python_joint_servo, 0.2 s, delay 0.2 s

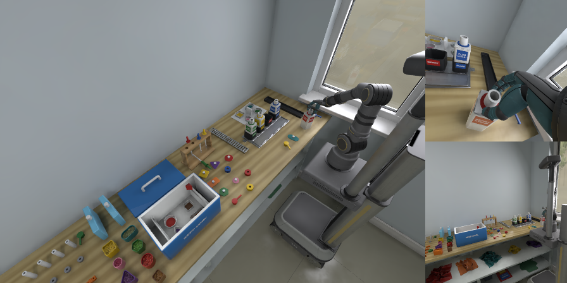R joints 32 -1 -19 135 66 26 -63, 360 -223 139, 21 27 -94, 78 -62 0, 39, tips 13 13 105, 20 65 105, 5 65 105. Torso joints 581. Base. Camera 17 953 1059, 51 -44 -74, -71 -71 -6
arm.servo_j([0.565, -0.017, -0.338, 2.360, 1.156, 0.452, -1.101])
arm.gripper.move(0.039)
arm.move_thumb(0.013, 0.013, 0.105)
arm.move_index(0.020, 0.065, 0.105)
arm.move_middle(0.005, 0.065, 0.105)
torso.move(0.581)
base.move(0.000, 0.000, 0.000)

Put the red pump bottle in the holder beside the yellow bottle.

arm.servo_j([0.565, -0.017, -0.338, 2.360, 1.156, 0.453, -1.100])
arm.gripper.move(0.026)
arm.move_thumb(0.013, 0.021, 0.105)
arm.move_index(0.020, 0.058, 0.105)
arm.move_middle(0.005, 0.058, 0.105)
